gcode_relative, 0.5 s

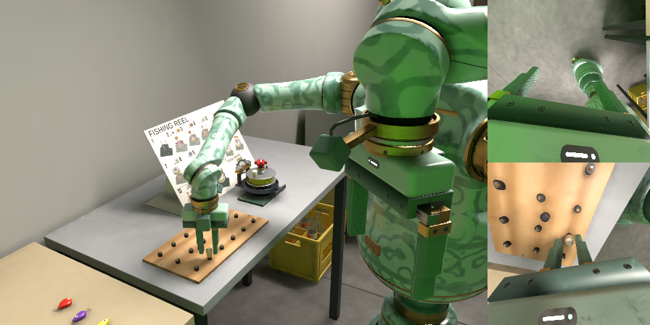R 473 -239 43, 0 0 -100, -93 36 0, 25. L 391 372 400, 0 0 -100, 0 -100 0, 110. Base. Camera 639 707 670, -25 -89 -38, -96 29 -4

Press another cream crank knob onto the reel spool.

T1 G91 G1 X-0.3 Y0.1 Z-3.0 A0.0 B0.0 C0.0 S6.2
